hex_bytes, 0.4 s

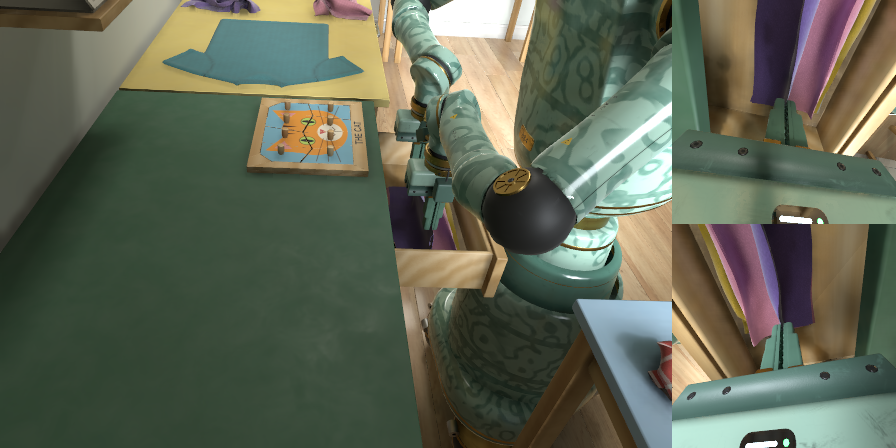R 197 579 871, -1 100 0, -100 -1 -2, 2. L 201 578 696, 0 100 -1, 100 0 3, 2. Base. Camera 1307, 3 65 76, 100 -5 0

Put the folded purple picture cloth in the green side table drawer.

7FA7338D3800800800F6280B8D08CB800800800F5A800800800
